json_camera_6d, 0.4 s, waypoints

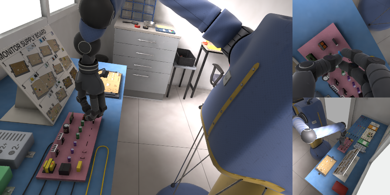R -205 61 682, -13 83 54, 80 41 -45, 0, tips 0 -9 175, 15 9 178, -15 4 176. Camera 531, 17 -83 -53
{"arm": {"position": [-0.205, 0.061, 0.682], "rotation": [0.592, -0.374, 0.714, 0.796, 0.410, -0.445], "gripper": 0.000, "thumb": [0.000, -0.009, 0.175], "index": [0.015, 0.009, 0.178], "middle": [-0.015, 0.004, 0.176]}}

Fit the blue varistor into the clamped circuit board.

{"arm": {"position": [-0.208, -0.037, 0.806], "rotation": [0.634, -0.389, 0.668, 0.770, 0.398, -0.499], "gripper": 0.000, "thumb": [0.000, -0.002, 0.172], "index": [0.015, 0.001, 0.174], "middle": [-0.015, 0.002, 0.175]}}
